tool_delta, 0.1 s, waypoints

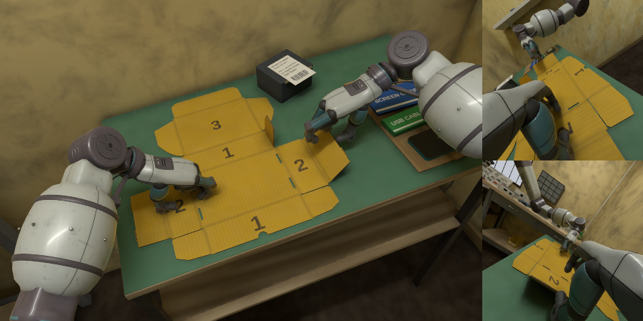R 129 652 583, -36 92 -12, -88 -38 -29, 29, tips 25 24 133, 25 92 135, 8 55 93. L -198 708 472, 2 100 2, -95 3 -32, 29, tips 24 -24 133, 24 -92 135, 8 -54 93. Base. Camera 710, -8 77 64, 99 10 0

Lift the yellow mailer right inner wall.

R498531500499500500499t500501500i499500500m500500499 L500502521500501499498t502500502i500503503m500500500 B501500500
